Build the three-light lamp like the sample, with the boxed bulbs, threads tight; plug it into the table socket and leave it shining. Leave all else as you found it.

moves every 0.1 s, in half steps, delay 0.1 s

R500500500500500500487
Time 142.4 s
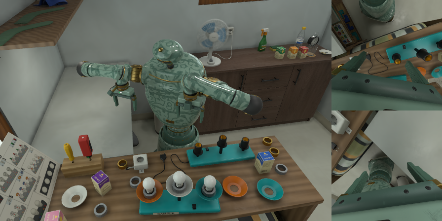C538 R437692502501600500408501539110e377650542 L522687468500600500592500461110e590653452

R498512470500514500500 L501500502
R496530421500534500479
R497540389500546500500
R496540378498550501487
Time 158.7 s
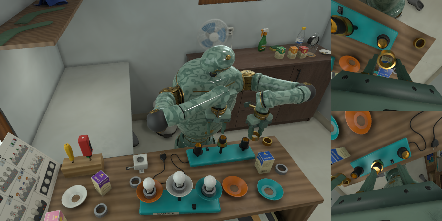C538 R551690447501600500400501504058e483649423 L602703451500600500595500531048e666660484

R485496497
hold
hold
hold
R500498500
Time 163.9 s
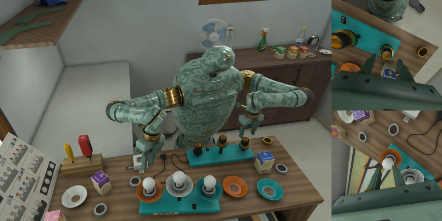C538 R470682387479596481569529566024e438656449 L595707456500600500595500532058e663664480

R390532444485552519493
R389534449488552520500
R387538454491554522497e517500480 L500500500
R388540461494554523500e524500472
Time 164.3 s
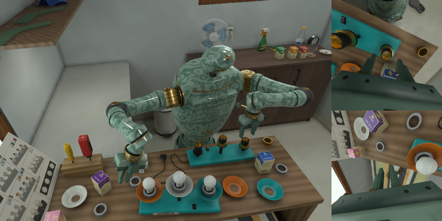C538 R446690375459590486585543531014e440657446 L595707456500600500595500532058e663664480

R388542469494552523500e527508469
R389548480496552522500
R392554495498552523500
R398564511501552524500
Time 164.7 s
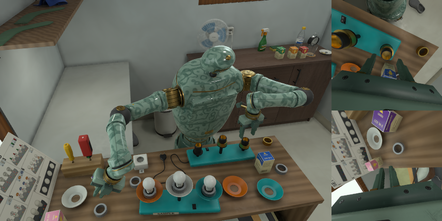C538 R422700369443582504582557496014e448660438 L595707456500600500595500532058e663664480

R413570536503552523500
R434574560506552521500
R458568564506542517500
R482556548504528512500
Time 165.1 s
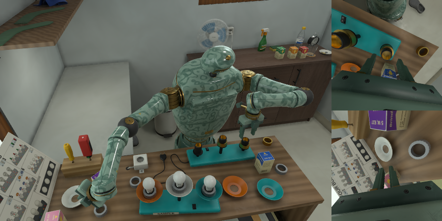C538 R404716378437571532564570469014e454670432 L595707456500600500595500532058e663664480

R495536530501514506500
R502514513501506502500
hold
R502498499
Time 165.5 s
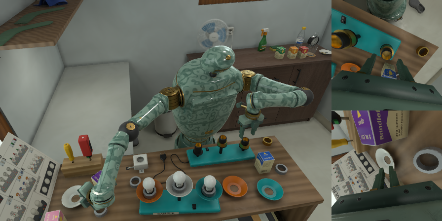C538 R403723384438568539558573464014e453673432 L595707456500600500595500532058e663664480

hold
hold
R491534500
R482564500
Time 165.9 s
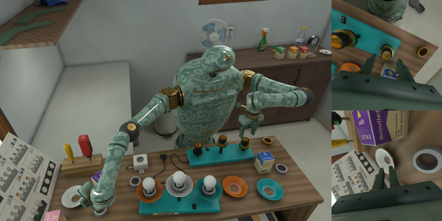C538 R402725384438568539558573464014e455675431 L595707456500600500595500532058e663664480

R478560505
R479536511498498501500
R485516510
R490508507
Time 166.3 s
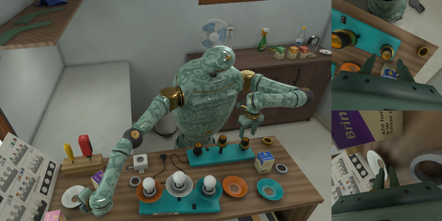C538 R398735385438568538558573464014e456681430 L595707456500600500595500532058e663664480

hold
hold
hold
R501498502499500498495
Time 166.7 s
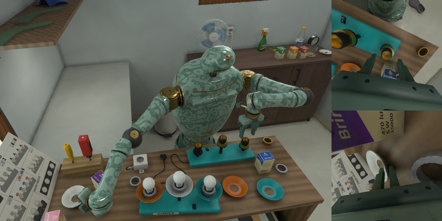C538 R397735385438568538558573464014e456681431 L595707456500600500595500532058e663664480

hold
R500498500500500500497
hold
R501500502500500500497
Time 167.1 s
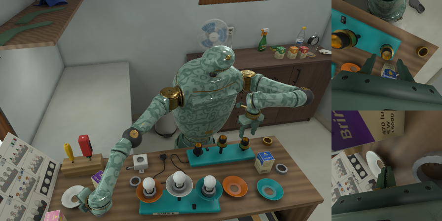C538 R398735385438568538558573464004e456681431 L595707456500600500595500532058e663664480

R499498503
hold
R500500500500500500504
R500500500
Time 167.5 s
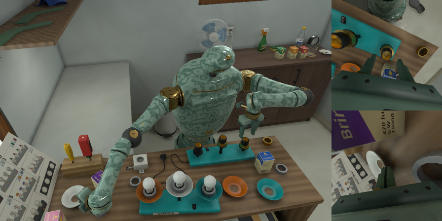C538 R397735385438568538558573464003e456681431 L595707456500600500595500532058e663664480

hold
hold
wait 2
R501466502 L512488489500468500500
R499440503 L527478477500434500500
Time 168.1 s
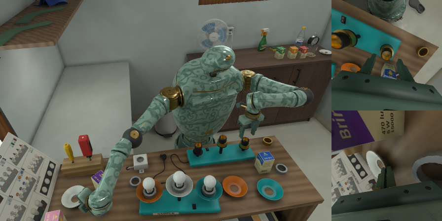C538 R397733385438568538558573464004e454679431 L596706455500600500591500541058e664664481

R500452504 L535472476500420500500
R501480502 L535474476500420500500
L532474475499420498500e508502507
L533472477499420498500
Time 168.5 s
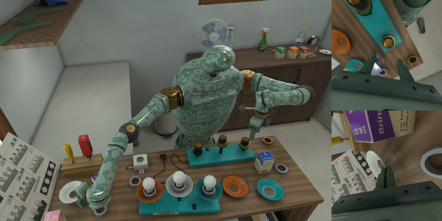C538 R397727385438569538558573464004e452675433 L604701449500600500551500586058e666663483

L535472480500422500500
L537472484500422500500
L537472485500422500500
L537472485499420498500
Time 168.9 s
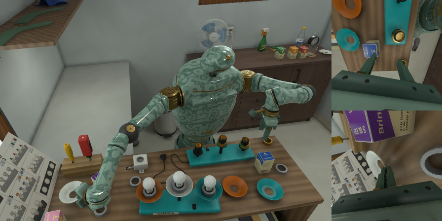C538 R397727385438569538558573464004e452675432 L612695445499600501494499600058e668662486

L537472490499420498500
L538470494500422500500
L539470498500422500500e513478520
L541472501499422498500e514476524
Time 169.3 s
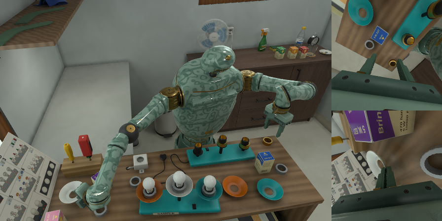C538 R397727385438569538558573464004e452675432 L620689443499600500437499578058e671659490

L539472507500422500500e516478528
L539472511500420500500e518480531
L538474517500420500500e517476534
L536476522500420500500
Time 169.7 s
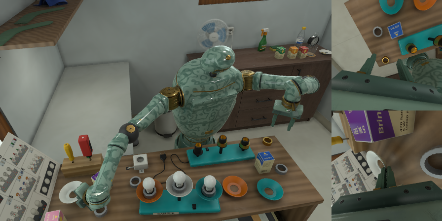C538 R397727385438569538558573464004e452675432 L629683446500600500404500528058e675654497

L534478527500422500500e519484537
L533480530500422500500e517482538
L532482533502420499500e517488538
L530482536502420499500e519492537
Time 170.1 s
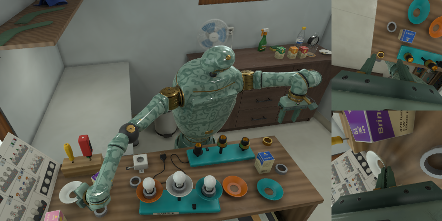C538 R397727385438569538558573464004e452675432 L637678452500600500405500469058e679651505

L527484540500420500500e516494541
L525486541500422500500e516492544
L523488545503422501500e514494540
L521490545503420501500e515496546
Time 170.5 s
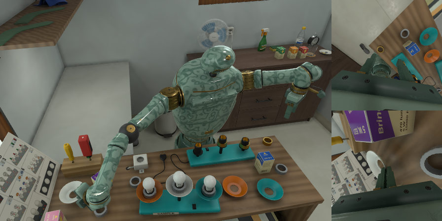C538 R397727385438569538558573464004e452675432 L642675461500600500440500420058e682650515

L520490544500420500500e512494546
L518492545502420499500e509492545
L517492547503420501500e509494549
L515492546501424502500e510502546
